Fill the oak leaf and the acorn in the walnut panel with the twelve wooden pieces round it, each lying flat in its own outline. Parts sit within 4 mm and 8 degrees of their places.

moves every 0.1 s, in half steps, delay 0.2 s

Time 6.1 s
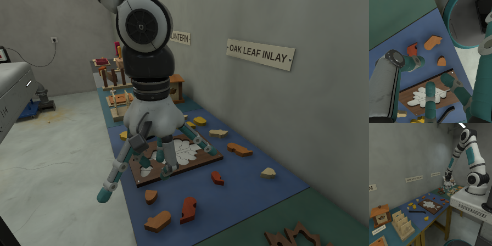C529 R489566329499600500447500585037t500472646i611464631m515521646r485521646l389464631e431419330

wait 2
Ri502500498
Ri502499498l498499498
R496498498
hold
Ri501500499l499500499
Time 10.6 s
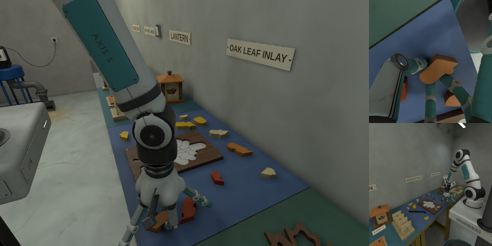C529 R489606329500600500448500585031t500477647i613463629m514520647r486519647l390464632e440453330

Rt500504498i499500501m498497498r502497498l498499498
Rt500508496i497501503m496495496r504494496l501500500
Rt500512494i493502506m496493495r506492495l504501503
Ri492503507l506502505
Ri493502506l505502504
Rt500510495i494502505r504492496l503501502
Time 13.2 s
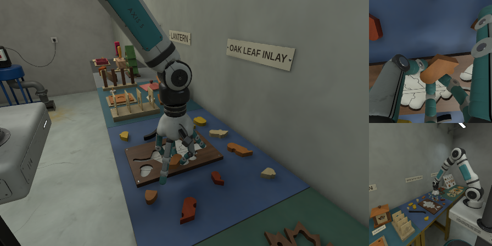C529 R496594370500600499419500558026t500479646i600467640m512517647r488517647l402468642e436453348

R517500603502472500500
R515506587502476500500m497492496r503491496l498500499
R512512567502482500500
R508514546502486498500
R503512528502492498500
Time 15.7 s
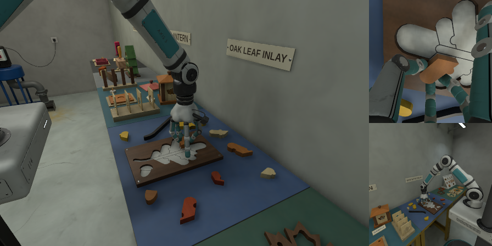C529 R503602409501600501403500524027t500478647i600467640m512517647r488517647l401468640e445466367

Rr499501500
Rt500497500m502502500r498502500
Rt500494500i504499497m503504500r496505500l496499497
Rt500493500i507498495m503504500r496505500l491497493
Rt500494500r498503500l491497493
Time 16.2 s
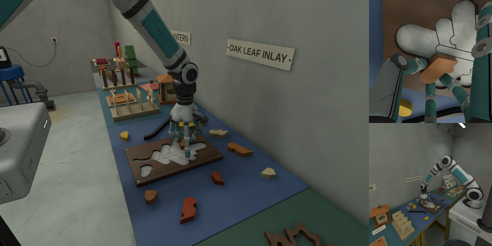C529 R503602409501600501403500524031t500476647i600467640m514519647r486519647l401468640e445466367

Rt500496500i506498495l491497492
Rt500499500l495498495
Rt500501500i504499497l496499496
Rt500501500i507498494l495498496
Rt500504499i505498495m498497499r502497499l496498496
Rt500507497i501500499m496495497r504495497l499500499
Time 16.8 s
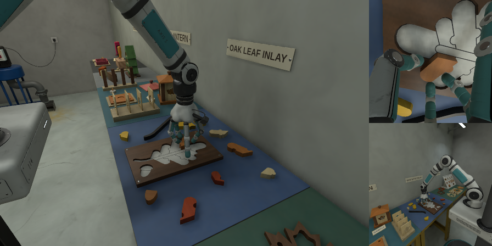C529 R503603409501600501403500524041t500470647i607465635m516523647r484523646l392465634e445466367

R500492498t500501500i502499498m501500500r500501500l498499498
R500482498t500499501r498502501
R498472498
R498466498r499501501l499500499
R492472504m500501500
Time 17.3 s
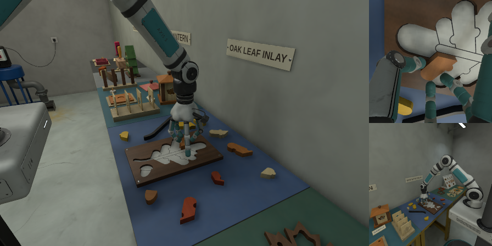C529 R503601409501600501403500524037t500473646i612463630m515521646r485521646l388464630e444466367

R485484513500502500500t500501500m499499500r501499500
R473490527500506500500t500505500m497496500r503496500
R462492540500508500500
R449494555500508500500t500505500m497496500r503496500
R437496567500510502500t500501500m499499500r501499500
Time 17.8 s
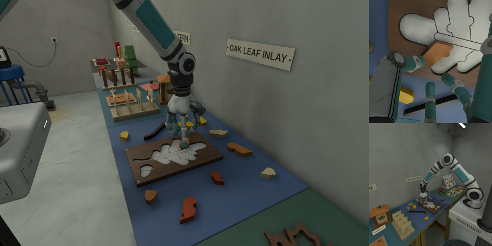C529 R500596412501600501403501525038t500473646i613463629m516522647r484522647l388463629e440463367

R434498572500510502500t500504498i499500501m498497498r502497498l501500501
R436500569500510502500t500501500i500501500m499499500r501499500l499500500
R445502559500510500500t500501500i500501500m499499500r501499500
R456506544500508500500t500503499i499501501m498497499r502497499l502501502
R469508530t500508497i497501503m495494497r504494497l505502505
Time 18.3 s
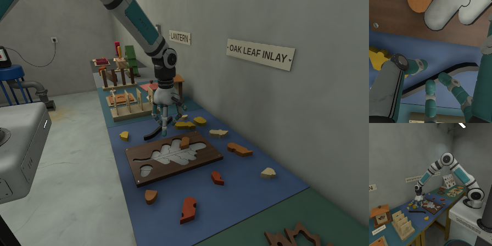C529 R483595431500600500406500535026t500479646i613463629m513517646r487517646l387463629e433463375

R481510519502502502500t500499500i503499497m500501500r500501500l499500499
R490508509t500501500i502499497m499499500r501499500l498499498
R496502500t500496502i504498496m502502502r498502502l497498496
Rt500501500i503499497m500499500r500500501l498499498
Rt500504498i501499499m498497498r502497498l501500500
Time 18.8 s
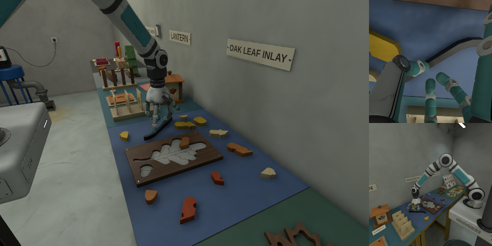C529 R476598439499600500408500539021t500481645i610465632m511515645r489515645l390465632e431465380

Rt500499501i504499496m501501501r500501501l496499496
Rm501502501r499501501l496499496
Ri503499497l496499496
R500496496i503499497l496499496
hold
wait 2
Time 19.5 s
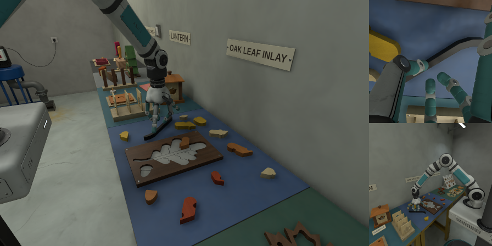C529 R476597439499600500408499539023t500480647i611464631m512516646r488516647l391465632e431465379

R500508498500502498500
R500520498500504498500
R498526498
R500526498
R500520498
R500512498
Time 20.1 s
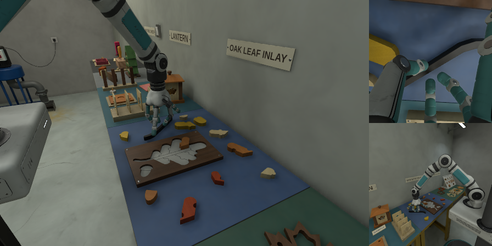C529 R476601439500600500408500540023t500480647i611464631m512516646r488516647l390464632e432467381

hold
R498500498
Rt500502500i501499498m499499500r501499500l497499497
Rt500505500m497496500r503496500
hold
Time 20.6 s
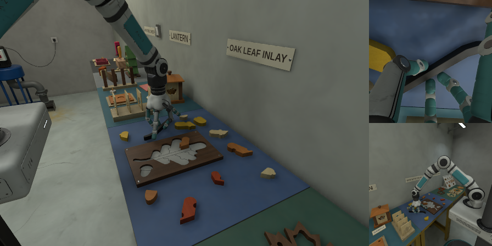C529 R476605439500600500409500540023t500480647i611464631m512516646r488516647l390464632e433469382

R500498496t500505500m497496500r503496500
Rt500505500m497496500r504495500
Rt500503500m497496500
Rt500503498m499498498r502497498
Rt500508494i502500498m496494495r504493494l499500499
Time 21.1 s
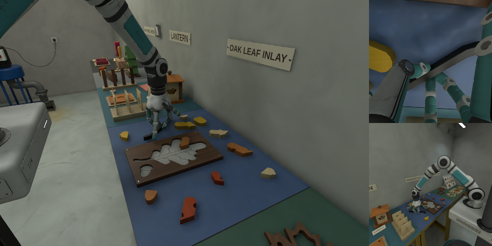C529 R476605439500600500409500540013t500486647i608464633m508512647r492512648l390465632e433469382

Rt500514491i499501501m494490493r507490492l502501502
Rt500516491i496501503m493489493r507489492l505501504
Rt500515492i496501503l506502505
Ri496501503r506489493l506502504
Rl505502504
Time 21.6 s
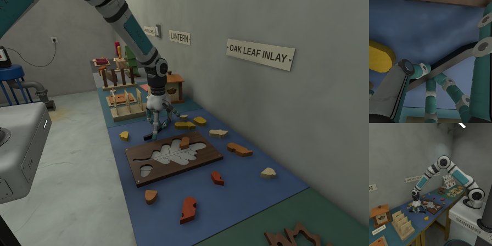C529 R476605439500600500409500540010t500487646i604466637m507511646r493511646l394466635e433469382

Rt500514491i499500500m494489493l504501503
Rl505501503
Rm495489493r506488492l502500501
R498490498
R498480498l502501501
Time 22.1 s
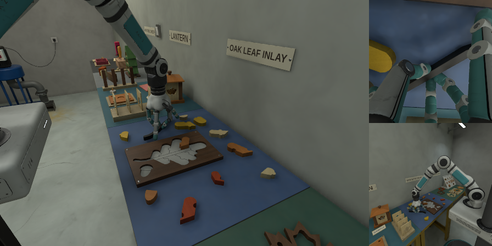C529 R476605439500600500409500540009t500488646i596468642m507511646r493511646l402468641e433469382

R500470498
R500464496
R501462486500504500500r505488493l503501502
R504464470500510500500
R507472450500520500500
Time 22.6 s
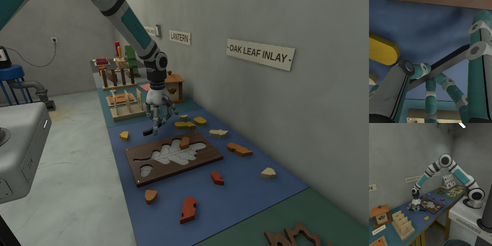C529 R476599439500600500409500541009t500487646i595469643m507511646r493511646l404469642e432466380

R510480427500528500500
R515486401500538500500
R520490383500546500500
R520494375500550500500
R520498379500548500500
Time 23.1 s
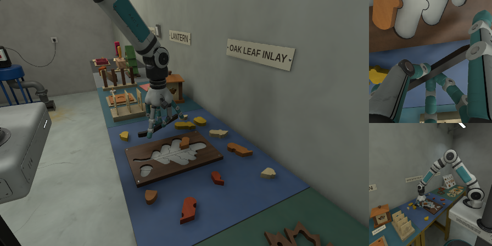C529 R479593423500600500420500560009t500487646i595469643m507511646r493510646l406469644e430458370

R517504395498542500500
R514510417498534500500
R509514443498522500500
R504514464500514500500
R501510482m496489494r504488493
